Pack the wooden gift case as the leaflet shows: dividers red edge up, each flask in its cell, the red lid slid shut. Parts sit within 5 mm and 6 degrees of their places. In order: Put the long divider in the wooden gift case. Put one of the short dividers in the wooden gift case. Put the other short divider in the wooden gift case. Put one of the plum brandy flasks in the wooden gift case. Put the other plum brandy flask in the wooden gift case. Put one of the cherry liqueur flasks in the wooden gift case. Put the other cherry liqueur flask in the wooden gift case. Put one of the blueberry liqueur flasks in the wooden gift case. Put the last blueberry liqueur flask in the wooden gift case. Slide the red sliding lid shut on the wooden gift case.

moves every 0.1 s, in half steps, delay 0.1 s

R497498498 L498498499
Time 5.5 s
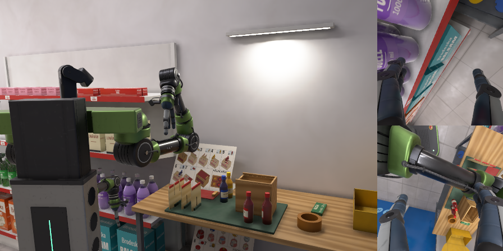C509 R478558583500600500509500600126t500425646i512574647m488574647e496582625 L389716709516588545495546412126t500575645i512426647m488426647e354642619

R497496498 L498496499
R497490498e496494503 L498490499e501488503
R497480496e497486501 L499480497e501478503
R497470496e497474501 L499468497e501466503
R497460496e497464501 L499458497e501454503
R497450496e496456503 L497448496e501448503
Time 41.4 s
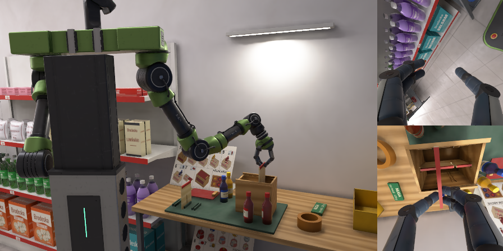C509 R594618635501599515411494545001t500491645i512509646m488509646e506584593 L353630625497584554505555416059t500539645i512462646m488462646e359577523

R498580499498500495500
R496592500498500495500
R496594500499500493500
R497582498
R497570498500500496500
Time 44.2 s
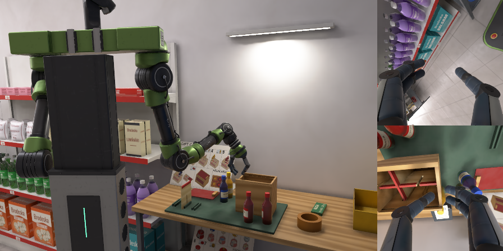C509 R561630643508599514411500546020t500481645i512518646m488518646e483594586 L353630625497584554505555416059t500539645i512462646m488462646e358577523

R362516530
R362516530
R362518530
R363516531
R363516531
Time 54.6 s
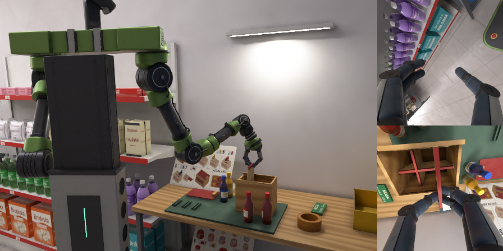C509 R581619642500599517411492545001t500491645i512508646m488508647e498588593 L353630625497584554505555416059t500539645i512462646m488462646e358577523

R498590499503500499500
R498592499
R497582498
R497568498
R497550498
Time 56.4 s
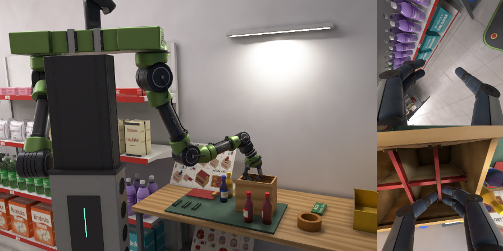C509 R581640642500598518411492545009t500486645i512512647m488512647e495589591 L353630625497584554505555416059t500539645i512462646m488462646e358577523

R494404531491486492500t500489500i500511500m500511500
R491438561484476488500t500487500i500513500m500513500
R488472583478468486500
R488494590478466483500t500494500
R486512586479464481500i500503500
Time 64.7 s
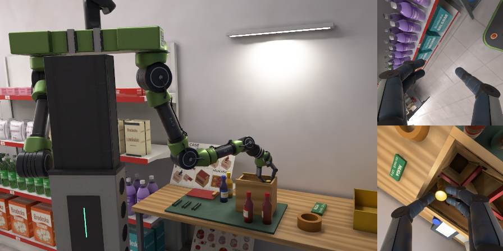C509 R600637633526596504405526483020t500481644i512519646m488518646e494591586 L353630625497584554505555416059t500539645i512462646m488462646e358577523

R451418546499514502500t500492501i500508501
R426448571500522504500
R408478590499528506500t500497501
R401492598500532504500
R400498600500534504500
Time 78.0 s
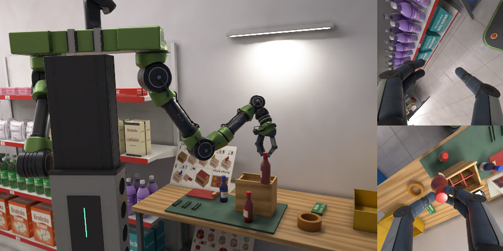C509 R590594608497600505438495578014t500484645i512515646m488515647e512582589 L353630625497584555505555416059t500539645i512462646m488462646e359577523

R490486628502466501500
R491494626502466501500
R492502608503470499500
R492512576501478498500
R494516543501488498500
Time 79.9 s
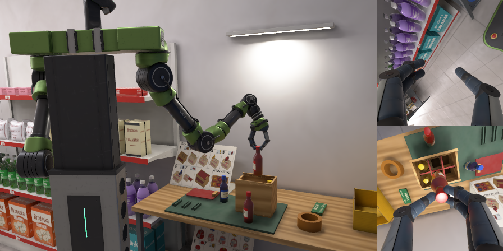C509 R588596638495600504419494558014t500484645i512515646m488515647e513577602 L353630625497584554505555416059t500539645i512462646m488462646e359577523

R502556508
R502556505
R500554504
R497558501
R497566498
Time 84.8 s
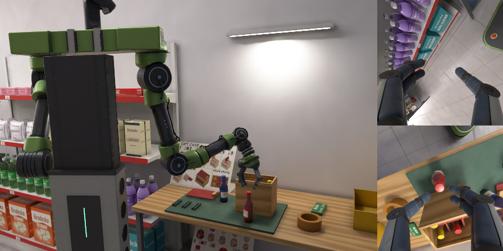C509 R570632602496600504427494568037t500473645i512527646m488527647e482595578 L353630625497584554505555416059t500539645i512462646m488462646e358577523

R497550496t500506499i500496500m500496499
R498534499t500501501i500499501m500498501
R498520499t500510501i500490501m500489501
Rt500510501i500489501m500489501
Rt500505500i500494500m500495500
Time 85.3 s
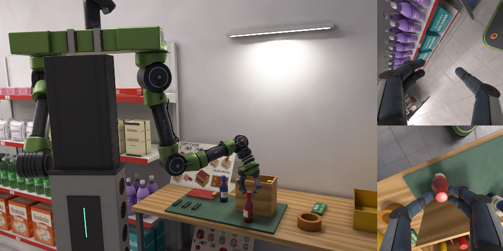C509 R569641602496600503427495568027t500478645i512523647m488522647e481595577 L353630625497584554505555416059t500539645i512462646m488462646e358577523

Rt500506498i500495498m500495498
Rt500510495i500493496m500491496
hold
Rt500510496i500493498m500490497
R498486499i500493498
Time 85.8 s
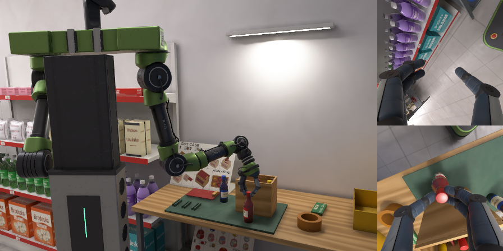C509 R569642601496600503427495568014t500485645i512516646m488516647e481595577 L353630625497584554505555416059t500539645i512462646m488462646e358577523

R498464499
R498430499
R498394499
R497366501t500511496i500491497m500489496
R497354501t500512495m500488495
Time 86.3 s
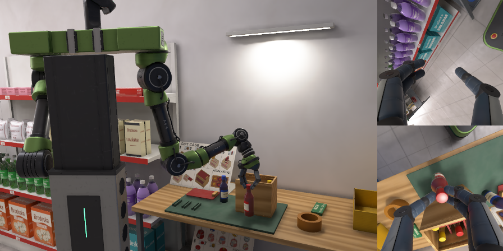C509 R569630601496600503427495568014t500485645i512516646m488516647e482595577 L353630625497584554505555416059t500539645i512462646m488462646e358577523

R498350503500498500500t500514494i500489496m500487495
R502352508500496500500
R515368531500490500500
R533394564500482500500
R547428595501472503500
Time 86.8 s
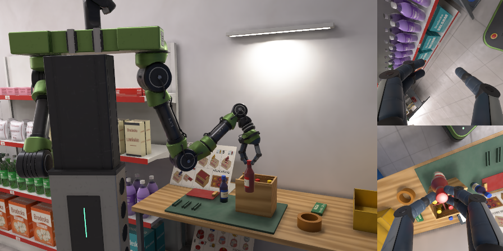C509 R571601604497600503425496566013t500485645i512515646m488516647e492592582 L353630625497584555505555416059t500539645i512462646m488462646e358577523

R557460615499466502500
R553480610500468500500
R543492591501474498500
R527494561503482499500
R514496533
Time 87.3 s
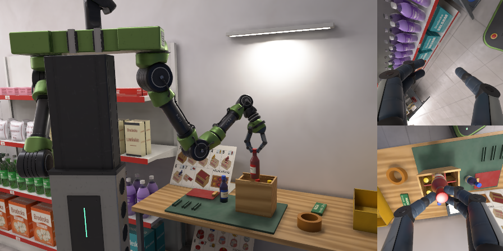C509 R582595625495600501413495549013t500485645i512515646m488516647e506584594 L353630625497584554505555416059t500539645i512462646m488462646e358577523

hold
hold
hold
hold
R497512496
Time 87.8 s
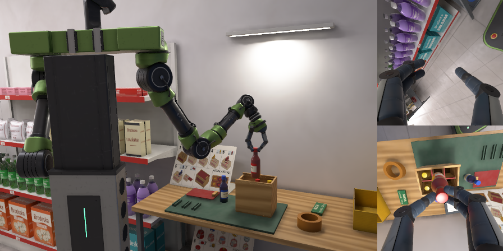C509 R583595628495600502412495546013t500485645i512515646m488516647e507582596 L353630625497584554505555416059t500539645i512462646m488462646e359577523

R495528493502502501500
R493546487
R492554486
R493556487502500501500
R495554493
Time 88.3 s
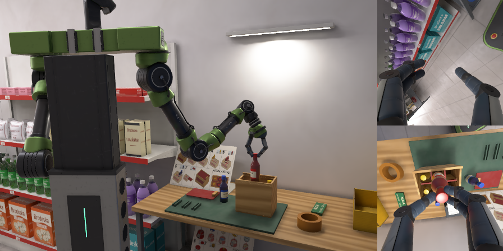C509 R582603627494600503412494547013t500485645i512515646m488516647e505585594 L353630625497584554505555416059t500539645i512462646m488462646e359577523

R497558496
R498566499
R497580498
R497590498
R497592498
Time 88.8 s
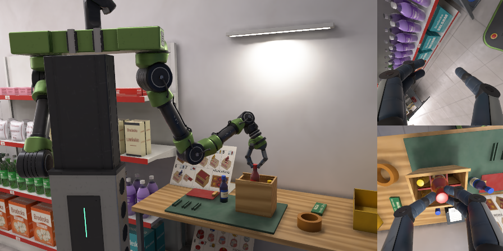C509 R582617626494600503412493547013t500485645i512515646m488516647e500587591 L353630625497584554505555416059t500539645i512462646m488462646e359577523

R498590499
R498580499
R498572499
R497556498
R497540498
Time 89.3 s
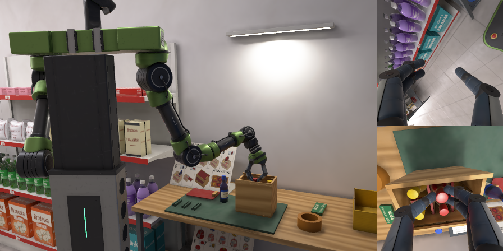C509 R582636626494600503412493547013t500485645i512515646m488516647e497589589 L353630625497584554505555416059t500539645i512462646m488462646e359577523

R498520499
R498506499
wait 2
R498498499t500507498i500495499m500493498
R499496497t500499500i500499500m500499500
Rt500498500i500502500m500502500
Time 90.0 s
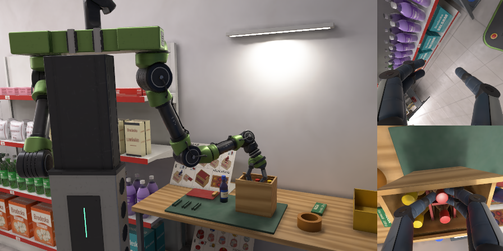C509 R582640626494600503412493547014t500485645i512516646m488516647e496589589 L353630625497584554505555416059t500539645i512462646m488462646e358577523

R499492497t500497500i500503500m500503500
R499478497t500497500i500504500m500504500
R500458500t500501500i500500499m500500499
R505432507500496500500t500492500i500507500m500508500
R513416521500492500500t500492500i500507500
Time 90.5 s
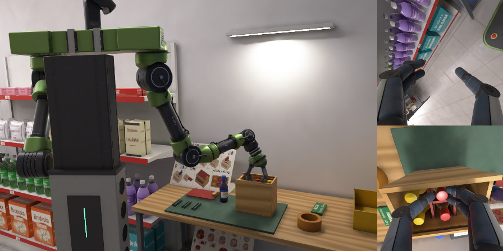C509 R583637626494600503412493547021t500481645i512519647m488520647e497589589 L353630625497584554505555416059t500539645i512462646m488462646e358577523

R533432551500480500500t500491500m500507500
R551460577498470499500i500504500
R565484596498462499500
R569496605499460497500
R569502605501460498500
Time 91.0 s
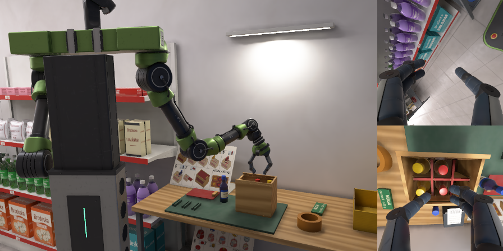C509 R590626637494600502406494533037t500472645i512526647m488526647e506583596 L353630625497584555505555416059t500539645i512462646m488462646e358577523

R563510595502462497500
R546520569502472497500
R526530540502484497500
R509526517
hold
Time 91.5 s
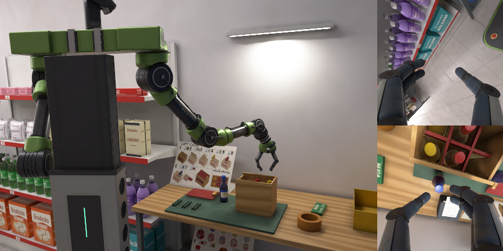C509 R603629655494600500401494510037t500472645i512526647m488527647e517572607 L353630625497584554505555416059t500539645i512462646m488462646e359577523

R498504499
hold
hold
hold
R499518497i500499500m500499500
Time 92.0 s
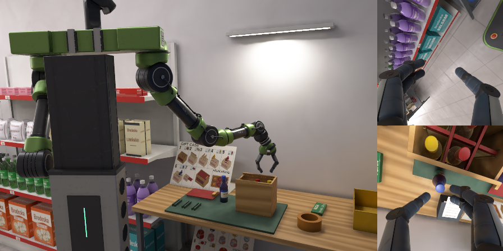C509 R603631656495600500401495510037t500472645i512526647m488527647e518571607 L353630625497584554505555416059t500539645i512462646m488462646e359577523

R499540497t500505499i500495499m500495499
R497552496t500501500i500499500m500498500
R498550499500498500500t500506499i500496499m500495499
R497536498t500501501i500498500m500497500
Rt500510501i500489500m500489500
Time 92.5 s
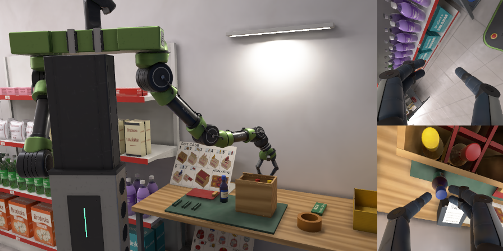C509 R603640656495600500401495509030t500476645i512524646m488523646e518571608 L353630625497584554505555416059t500539645i512462646m488462646e359577523

R497506498t500510501m500489501
Rt500506500i500496500m500496500
Rt500505498i500497499m500496498
Rt500509495i500494497m500492496
Rt500513493i500491496m500489495
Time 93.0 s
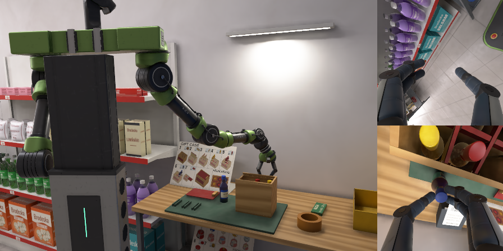C509 R603642656495600500401495509016t500483645i512516646m488516647e519570608 L353630625497584554505555416059t500539645i512462646m488462646e359577523

Rt500512495
R498484499t500512495i500490497m500488496
R498462499
R499428497
R499394497
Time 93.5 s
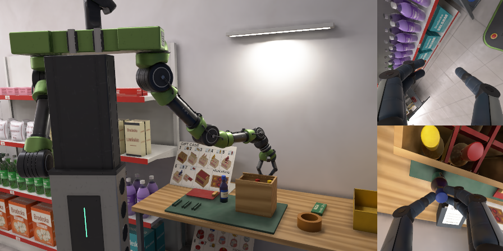C509 R603639656495600500401495509014t500484644i512515646m488515646e518571607 L353630625497584554505555416059t500539645i512462646m488462646e359577523

R497366496
R498352499
R497348498
R498348499
R486358492499506502500
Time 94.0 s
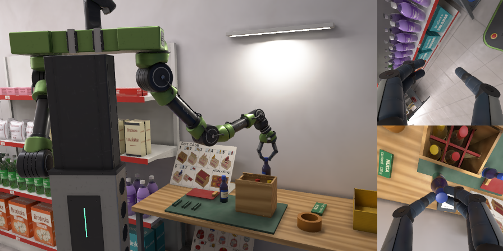C509 R603612656495600501400495509014t500484644i512515646m488515646e518571607 L353630625497584554505555416059t500539645i512462646m488462646e359577523

R466374483499514502500
R439406470499526502500
R412444460500536500500
R397474454500544500500
R390492450499546502500
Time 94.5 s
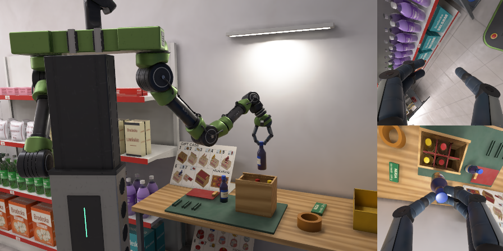C509 R593592651496600502403495524014t500484644i512515646m488515646e517571608 L353630625497584554505555416059t500539645i512462646m488462646e359577523

R404504455499542502500
R426516465499532502500
R454520476499520502500
hold
R490506494
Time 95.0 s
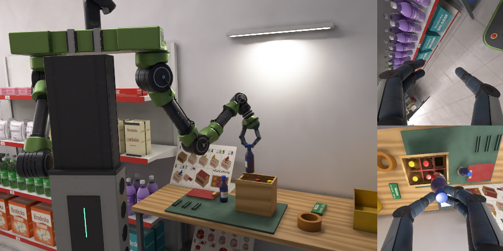C509 R577594644496600503411495546014t500484644i512515646m488515646e507580603 L353630625497584554505555416059t500539645i512462646m488462646e358577523

hold
hold
hold
hold
hold
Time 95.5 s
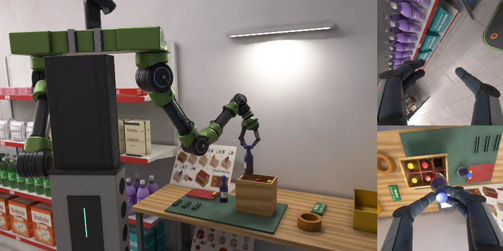C509 R577595644495600502412495547014t500484644i512515646m488515646e506581603 L353630625497584554505555416059t500539645i512462646m488462646e359577523

R496514503501502503500
R494532506503502504500
R493552512503500506500
R492562514
R493564512t500511496i500490496
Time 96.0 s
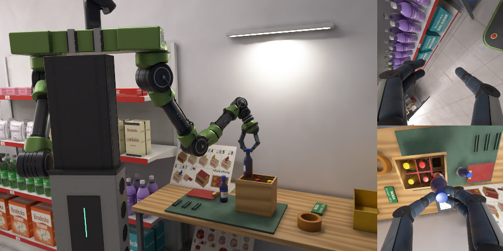C509 R576601645493600503412492547014t500484644i512515646m488515646e505581603 L353630625497584554505555416059t500539645i512462646m488462646e358577523

R495562504
R496572500
R497588496
R498600495502500501500
R499604493504500505500
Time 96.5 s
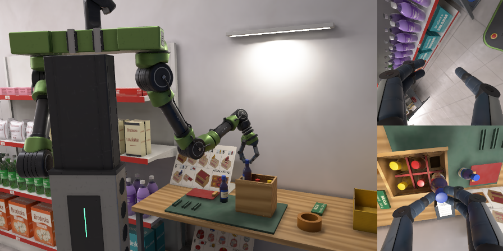C509 R576617646492600504412491547014t500484644i512515646m488515646e502584600 L353630625497584554505555416059t500539645i512462646m488462646e359577523

R499598493507500508500
R500588491508500514500
R500568491509500512500
R499548493507502508500
R497526496
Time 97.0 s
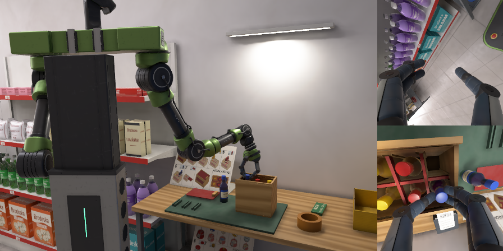C509 R577637645484598508413482546014t500484644i512515646m488515646e501585597 L353630625497584554505555416059t500539645i512462646m488462646e358577523

hold
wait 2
R498500499t500508497i500492497m500491496
R498498499t500503499i500497499m500497499
Rt500499500i500501500m500501500
R498492499t500498500i500502500m500502500
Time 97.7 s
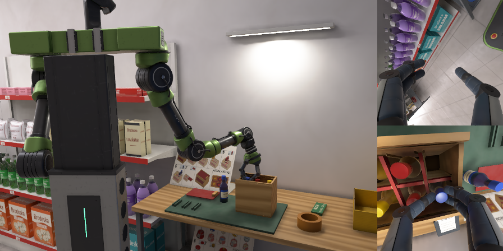C509 R577639645483598509414481547015t500483644i512515646m488515646e501585597 L353630625497584554505555416059t500539645i512462646m488462646e359577523

R498474499t500497500i500504500m500504500
R495452502500498500500t500501500i500501500m500501500
R474436513500492500500t500496500i500505500m500506500
R449436529500486500500t500493500i500508500m500509500
R418460548501480503500t500492501i500509501
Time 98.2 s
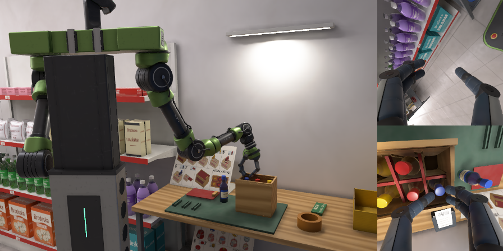C509 R575632646483598509413481545022t500480645i512519646m488519647e501585597 L353630625497584554505555416059t500539645i512462646m488462646e359577523

R398490564501474503500
R385512571501470503500t500497501
R385520571501470503500
R403518558501476503500
R427514544501482503500
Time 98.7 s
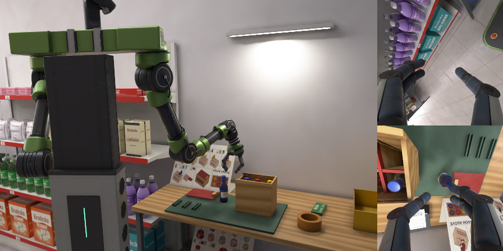C509 R554631660481598505406480527037t500473646i512526647m488527647e492588598 L353630625497584554505555416059t500539645i512462646m488462646e358577523

R456508526
hold
R492500502502498501500
hold
hold
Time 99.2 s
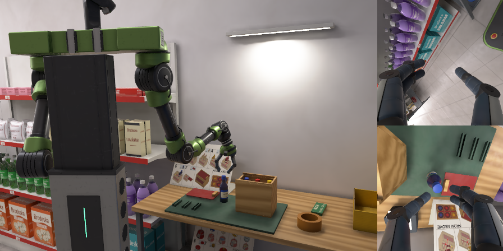C509 R546633664480598504405479521037t500473646i512526647m488527647e488589599 L353630625497584554505555416059t500539645i512462646m488462646e358577523

hold
R500516496t500502500i500498500m500499500
R502536492t500507498i500494499m500495499
R500548491500502500500t500503499i500498499m500498499
R501546494t500507498i500494499m500494499
R499534497t500505501i500494501m500494501
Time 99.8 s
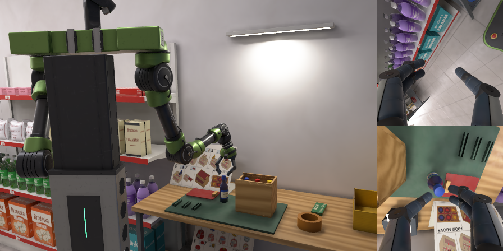C509 R547637664479598505405479521029t500477645i512523646m488524646e488589598 L353630625497584554505555416059t500539645i512462646m488462646e358577523

Rt500510501i500489501m500490501
R498506499m500490500
Rt500504499i500495499m500496499
Rt500508496i500493496m500494497
Rt500513494i500490495m500491496
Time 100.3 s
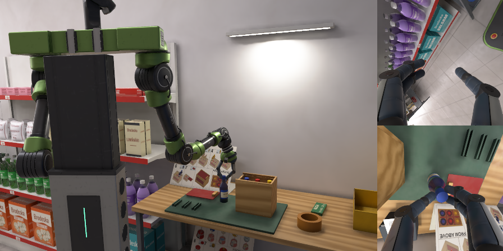C509 R547642663479598505405479522016t500483646i512516648m488517647e488590598 L353630625497584554505555416059t500539645i512462646m488462646e358577523

Rt500513494
Rt500514495i500488496m500490497
R498486499t500513495
R499466497
R504434493500498500500m500489496
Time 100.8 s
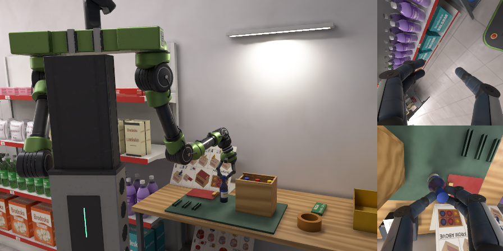C509 R547642663479598505405479522014t500485645i512515647m488516646e487590598 L353630625497584554505555416059t500539645i512462646m488462646e358577523

R512400484500496500500
R520376472500494500500
R527364465500492500500
R531362460500492500500
R533364457500492500500
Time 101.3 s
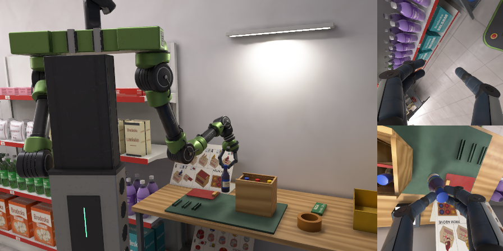C509 R550623660479598504404479519014t500485645i512515647m488516646e490589598 L353630625497584554505555416059t500539645i512462646m488462646e358577523

R542372450500492500500
R552386435500490500500
R567412421500490500500
R578444406497490501500
R575468407497492501500
